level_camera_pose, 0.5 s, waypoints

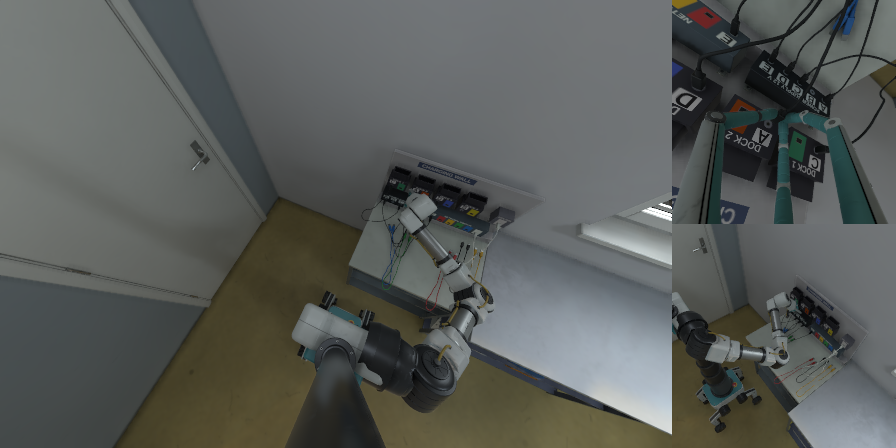R 368 968 583, 15 79 59, -96 -3 29, 4, tips 0 -17 197, 1 3 199, -5 2 200. Base. Camera 1942, 0 91 42, 100 0 0
R592742396515579559404497529004t500500500i500500500m500500500 B500500500

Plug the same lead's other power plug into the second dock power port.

R594742401511578561405492529057t500530488i460474472m545475470
